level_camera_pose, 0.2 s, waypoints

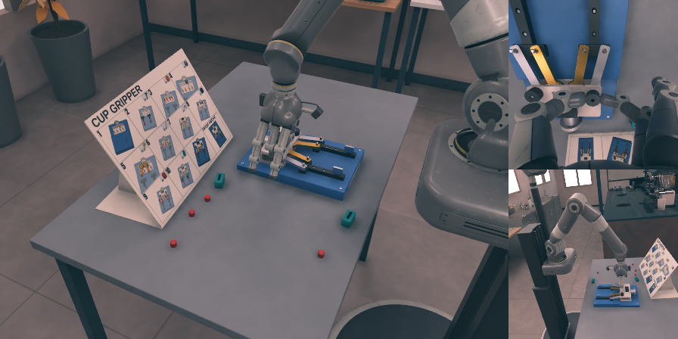R 75 680 964, 0 100 0, -48 0 -88, 20, tips 0 -24 158, 30 106 171, 0 20 160, -30 106 171. Base. Camera 750, 0 61 79, 100 0 0
R519670491500600500452500412020t500500500i500500500m500500500r500500500 B500500500

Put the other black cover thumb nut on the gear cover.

R519671491500600500444500417005t500502500m500496498
